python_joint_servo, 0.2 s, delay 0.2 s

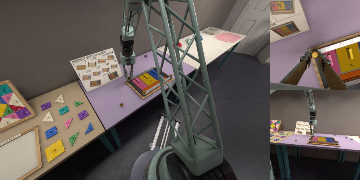R joints -6 40 103 0 36 7, 796 81 79, 0 0 -100, -2 -100 0, 25. Torso joints 37. Base. Head -13 48. Camera 57 192 705, 66 -15 -74, -23 -97 0
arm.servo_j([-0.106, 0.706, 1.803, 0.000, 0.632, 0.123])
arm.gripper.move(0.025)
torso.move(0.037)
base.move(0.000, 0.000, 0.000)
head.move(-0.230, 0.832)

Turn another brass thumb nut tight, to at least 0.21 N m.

arm.servo_j([-0.106, 0.705, 1.802, -0.001, 0.633, 0.783])
arm.gripper.move(0.015)
